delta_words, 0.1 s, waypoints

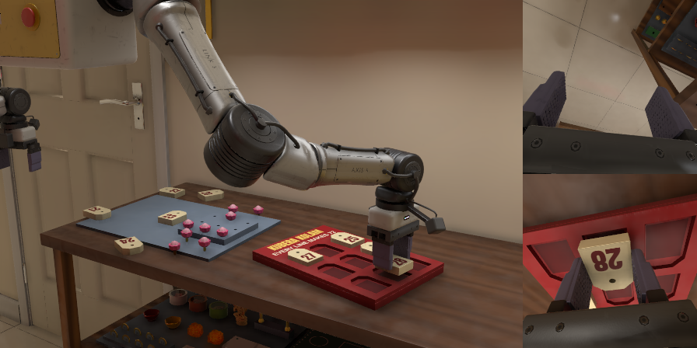R 245 445 1053, 0 100 1, -73 0 -69, 47. L -659 381 1558, 0 100 0, 94 0 -33, 94. Camera 499, 0 26 97, 100 1 0

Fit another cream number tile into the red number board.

R left 1 down 15 away 1 tipaway 0 close 10 L right 0 tipaway 0
